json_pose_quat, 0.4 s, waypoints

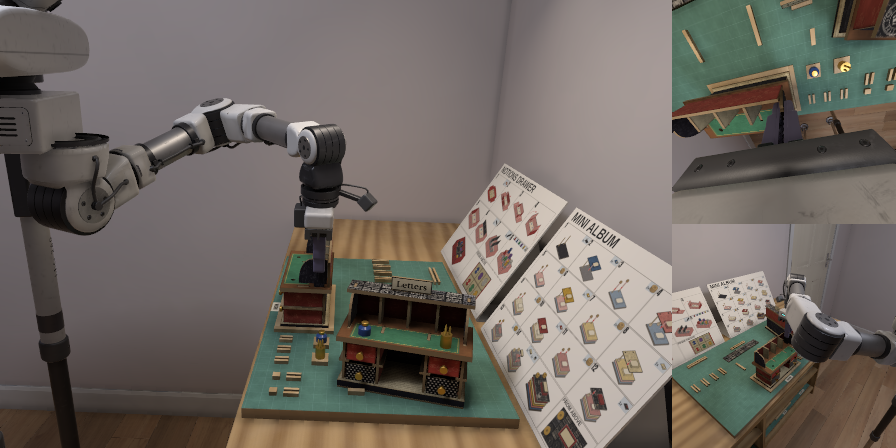R 661 -28 154, 2 10 -99, -17 -98 -11, 3. Base. Camera 544 -921 506, 15 94 -29, 99 -15 3
{"arm": {"position": [0.661, -0.028, 0.154], "rotation": [0.053, -0.995, 0.087, -0.004], "gripper": 0.003}, "base": [0.000, 0.000, 0.000]}

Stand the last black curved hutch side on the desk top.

{"arm": {"position": [0.661, -0.029, 0.152], "rotation": [0.044, -0.995, 0.087, -0.005], "gripper": 0.000}}
